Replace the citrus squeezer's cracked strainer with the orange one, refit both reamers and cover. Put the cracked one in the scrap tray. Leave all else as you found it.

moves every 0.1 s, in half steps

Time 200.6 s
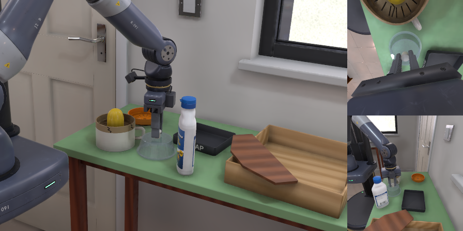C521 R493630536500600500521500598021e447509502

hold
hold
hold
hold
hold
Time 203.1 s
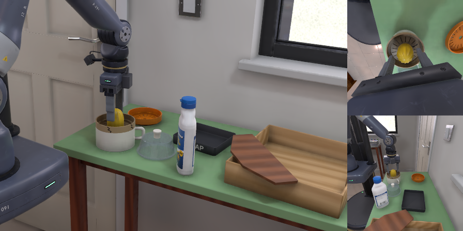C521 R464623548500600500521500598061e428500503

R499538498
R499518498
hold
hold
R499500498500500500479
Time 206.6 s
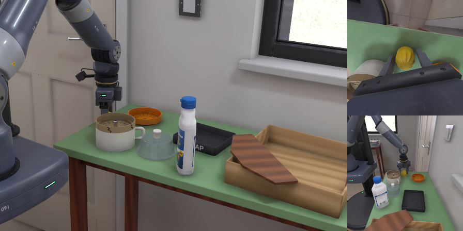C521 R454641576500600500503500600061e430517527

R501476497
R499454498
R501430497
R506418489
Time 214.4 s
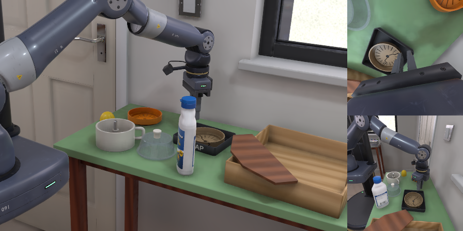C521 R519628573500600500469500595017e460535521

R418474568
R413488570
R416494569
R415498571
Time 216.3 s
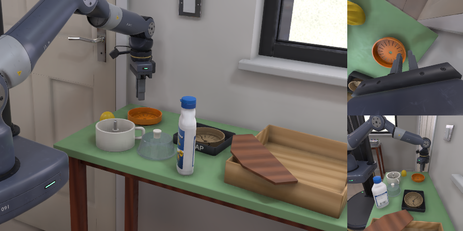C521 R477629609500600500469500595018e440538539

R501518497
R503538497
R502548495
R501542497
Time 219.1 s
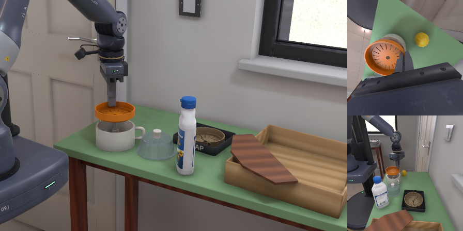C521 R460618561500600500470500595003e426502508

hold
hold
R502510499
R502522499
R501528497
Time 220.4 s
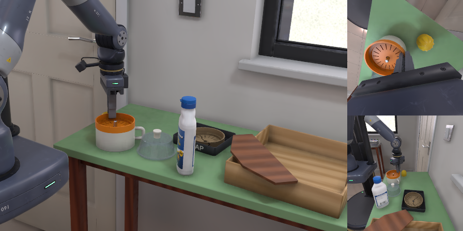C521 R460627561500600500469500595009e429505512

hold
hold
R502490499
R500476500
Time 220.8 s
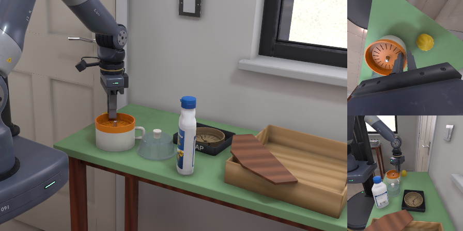C521 R460626561500600500469500595013e429505512

R497468508
R489468524
R482478545500500500540
R476494565500500500540
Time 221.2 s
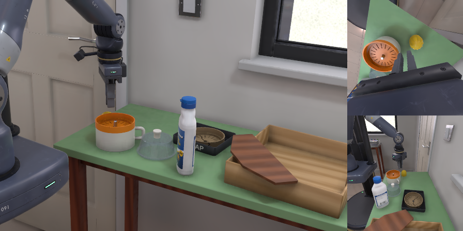C521 R457621568500600500469500595018e427504512

R477510562500500500540
R484520539500500500539
R492518517
hold
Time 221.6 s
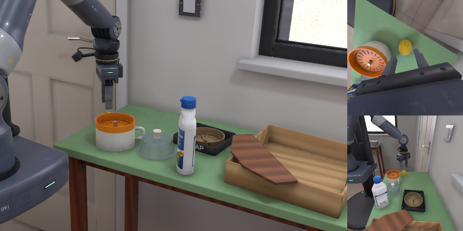C521 R454624576500600499469501595054e427509519

hold
hold
hold
R501514497
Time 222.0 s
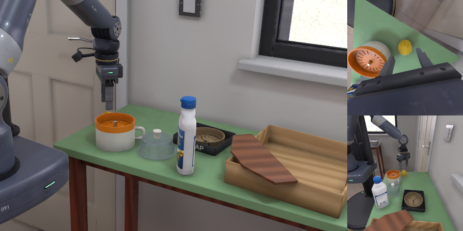C521 R455625576500600500469500595061e427509519

R501532497
R501552497
R499564498
R499558498
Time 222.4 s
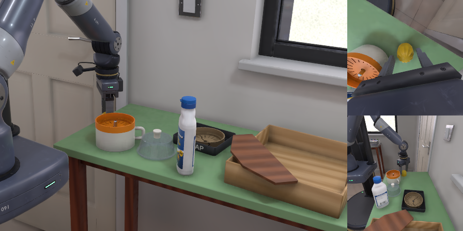C521 R455637576500600499470501595061e429514524

R499540498
R499518498
hold
hold
R502498499500500500480
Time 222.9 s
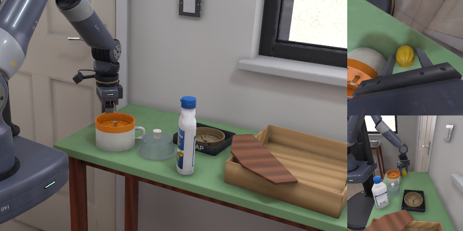C521 R455640576500600500469500595061e430517527

hold
hold
hold
hold
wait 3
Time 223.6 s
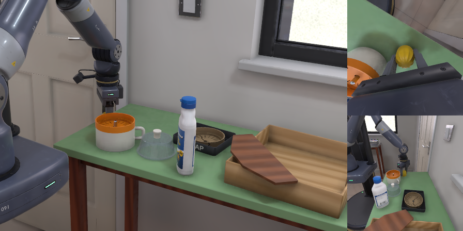C521 R455640576500600499469500595046e431517527

R499480498
R498458496
R501432491
R506412482
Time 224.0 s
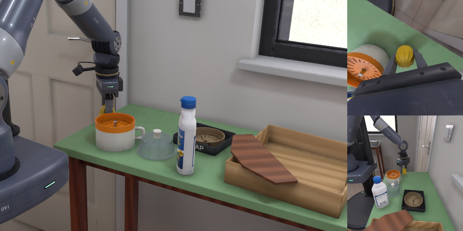C521 R455632575500600500469500595046e429512523

R511404469
R515412454
R523426436500500500500
R528442423
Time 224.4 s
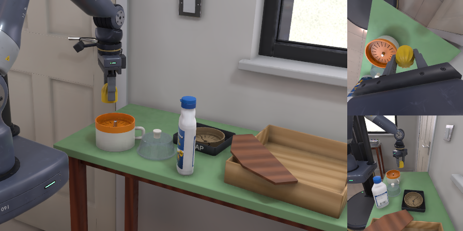C521 R458613566500600500469500595046e425502508

R528470418
R527500421
R522536440
R512560462
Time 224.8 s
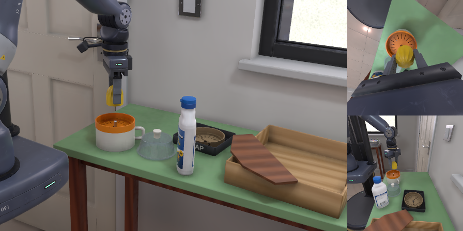C521 R464613550500600500469500595046e425498499

R506564482
R501552493
R499542498
R500532500
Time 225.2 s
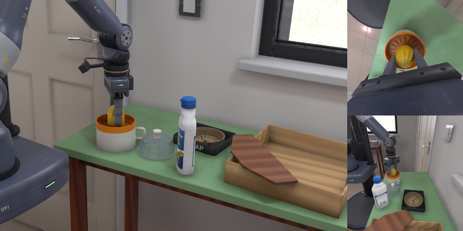C521 R465625548500600500469500595046e430502505

R499518498
hold
hold
hold
R499502498500500500514
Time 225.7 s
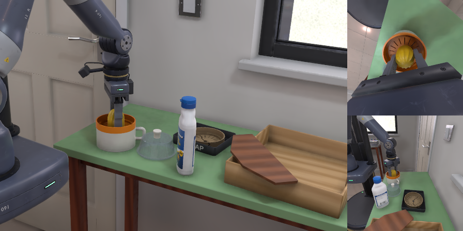C521 R465627548500600500469500595046e431503506

hold
hold
hold
hold
hold
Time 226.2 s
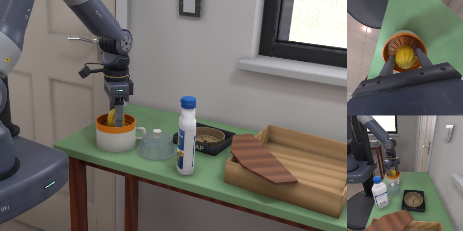C521 R465628548500600500469500595060e431503506

R499490498
R499472498
R502448499
R506426498
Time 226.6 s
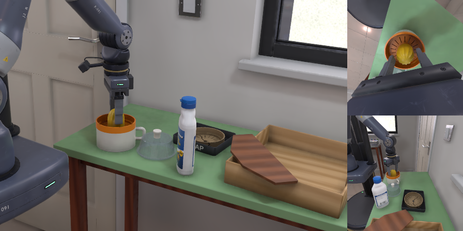C521 R465622548500600500469500595060e429500503

R522426491
R548446480
R570474470500500500477
R583500465
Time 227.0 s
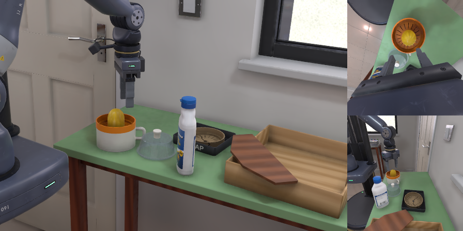C521 R474610544500600500469500595060e429498496

R585522464
R582536467
R563542473
R539542483
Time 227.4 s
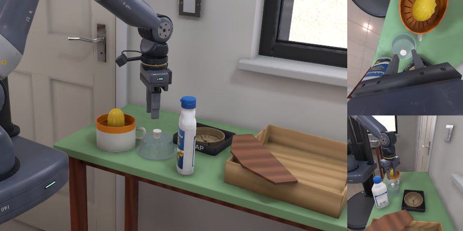C521 R491617537499600500469500595037e440503498

R515530494
R503512497
hold
hold
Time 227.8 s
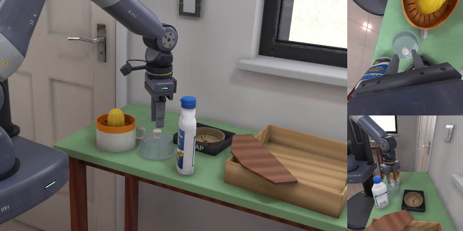C521 R493621536500600500469500595037e443505499

hold
hold
hold
R498498501
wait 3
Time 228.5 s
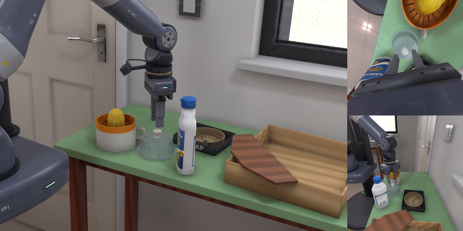C521 R493621536500600500469500595037e443505499

R499516498
R499532498
R499538498
R499536498
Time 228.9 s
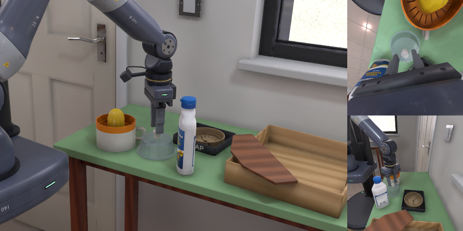C521 R493627536500600500469500595037e445507501

R497522499
R497506499
hold
R500498500500500500463
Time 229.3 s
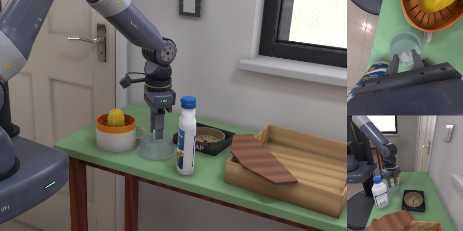C521 R493630536500600500469500595037e447509502

hold
hold
hold
hold
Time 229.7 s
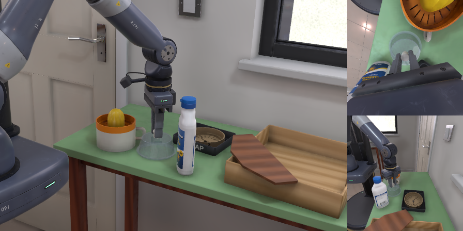C521 R493630537500600500469500595021e447509502

hold
R499496498
R499482498
R497462499
R496434500
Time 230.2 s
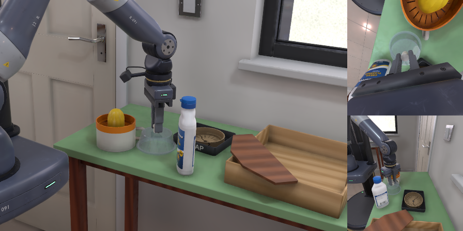C521 R493624537500600500469500595021e445507501

R490414502
R483404505
R472406510
R454418515
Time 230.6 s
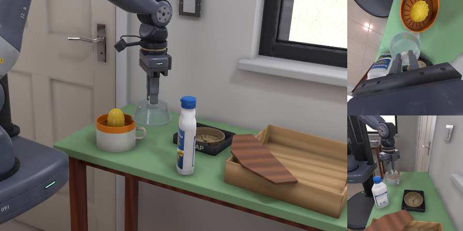C521 R488604539500600500469500595021e434499494

R438436522
R421462529
R416490532
R419518528
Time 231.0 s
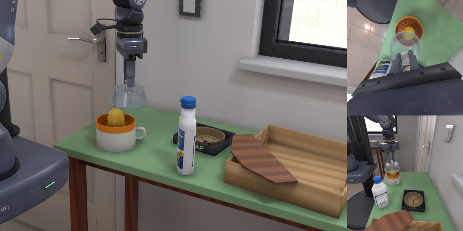C521 R472598545500600500469501595021e423495492

R433538522
R460544513
R485538504
R496522500
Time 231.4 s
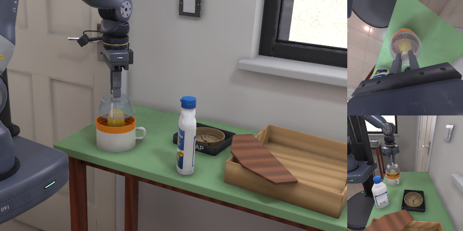C521 R464607548500600500469500595021e422496495

hold
hold
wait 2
R499506498
R500514496
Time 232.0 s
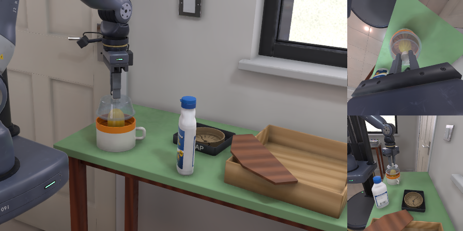C521 R464607548500600500469500595021e423496496

R500520496
R501520497
R499518498
R499516498
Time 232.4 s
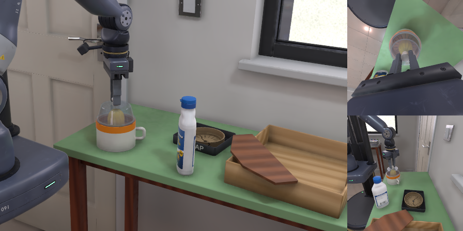C521 R464612548500600500469500595021e425497498

hold
R499506498
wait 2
R499506498500500500515
hold
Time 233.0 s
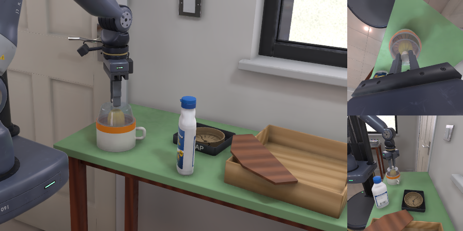C521 R464612548500600500469500595022e425497498

hold
hold
hold
hold
R499492498500500500540
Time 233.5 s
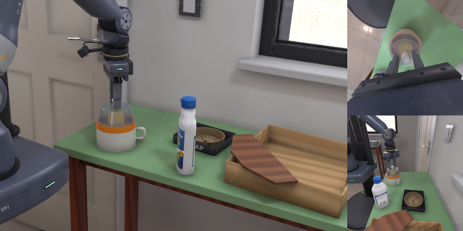C521 R464613548500600500469500595036e425498498

R499480498500500500540
R499460498502500499540
R499438498502500499540
R499424498500500500533
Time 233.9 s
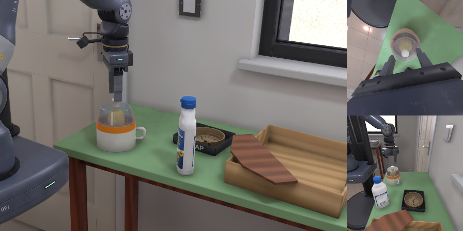C521 R464605548500600500469500595065e422495494

R499422498
R500434500
R499452498
R499472498
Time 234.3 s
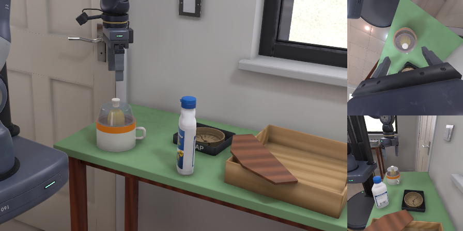C521 R464591548500600500469500595089e417493489

hold
hold
R499500498
hold
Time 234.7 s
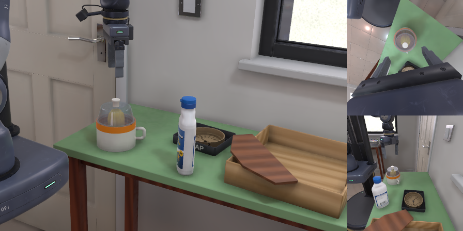C521 R464590548500600500469500595089e417493488

hold
hold
hold
hold
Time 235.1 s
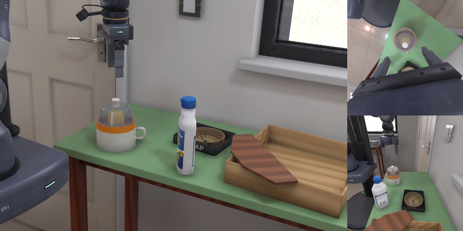C521 R464590548500600500469500595089e417493488

hold
hold
hold
hold
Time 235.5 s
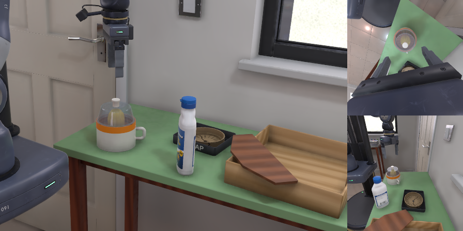C521 R464590548500600500469500595089e417493488

done
